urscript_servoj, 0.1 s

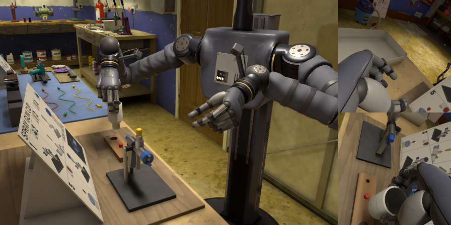R joints 31 58 -9 123 80 -89 -2, 448 -268 952, -1 0 -100, 72 69 -1, 44, tips 15 13 125, 24 73 126, 6 73 125, -10 41 57, -22 42 51. L joints 60 53 -57 136 18 -80 140, 551 141 1043, 64 -64 -43, -71 -71 0, 23, tips 16 -20 125, 15 -74 126, 6 -43 74, -10 -40 66, -22 -39 59. Torso joints 615. Base. Camera 1115 513 1311, -73 -59 -35, -63 78 1
servoj([0.5382, 1.0045, -0.1569, 2.1513, 1.3933, -1.5543, -0.0382]) # right
rq_move(137) # right
set_thumb([0.015, 0.013, 0.125]) # right
set_index([0.024, 0.073, 0.126]) # right
set_middle([0.006, 0.073, 0.125]) # right
set_ring([-0.010, 0.041, 0.057]) # right
set_little([-0.022, 0.042, 0.051]) # right
servoj([1.0390, 0.9239, -0.9864, 2.3672, 0.3177, -1.3885, 2.4460]) # left
rq_move(194) # left
set_thumb([0.016, -0.020, 0.125]) # left
set_index([0.015, -0.074, 0.126]) # left
set_middle([0.006, -0.043, 0.074]) # left
set_ring([-0.010, -0.040, 0.066]) # left
set_little([-0.022, -0.039, 0.059]) # left
set_torso([0.615])
set_base([0.000, 0.000, 0.0000])

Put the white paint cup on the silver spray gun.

servoj([0.7963, 0.8581, -0.3047, 2.0384, 1.4604, -1.6709, -0.1512]) # right
rq_move(176) # right
set_thumb([0.016, 0.036, 0.121]) # right
set_index([0.023, 0.062, 0.123]) # right
set_middle([0.005, 0.062, 0.122]) # right
set_little([-0.021, 0.041, 0.052]) # right
servoj([1.0412, 0.9245, -0.9848, 2.3675, 0.3219, -1.3884, 2.4449]) # left
rq_move(193) # left
set_ring([-0.010, -0.040, 0.065]) # left
set_little([-0.021, -0.039, 0.059]) # left
set_torso([0.614])
set_base([0.000, 0.000, 0.0001])
